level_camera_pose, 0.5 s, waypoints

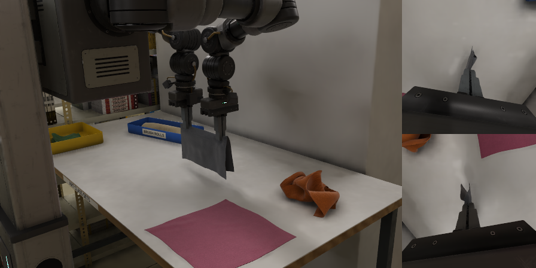R 46 359 1156, 0 100 0, -80 0 -60, 2. L -60 360 1301, 0 100 0, 80 0 60, 2. Base. Camera 514, -1 29 96, 100 4 0
R511590539500600500420500440002 L485590575500600500580500560002 B500500500

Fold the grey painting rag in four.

R498590529500600500420500439000 L472590565500600500580500560000
